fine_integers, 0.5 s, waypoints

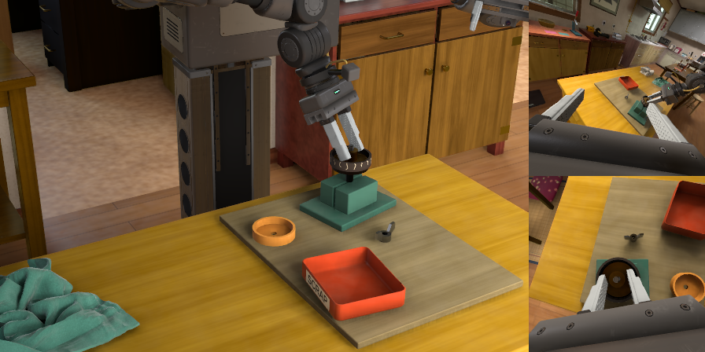R 513 -16 133, 43 24 -87, 48 -88 0, 36. L 489 330 304, 66 -69 -30, -69 -71 11, 110. Base. Camera 1750 -778 812, -80 38 -45, 43 90 0
51264,-1550,13314,-28259,-7247,-7488,3563,48949,33047,30403,20529,-7333,14334,11000,0,0,0

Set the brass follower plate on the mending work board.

51246,-1598,13727,-28261,-7247,-7484,1963,48962,33062,30382,20529,-7331,14333,11000,-5,0,1
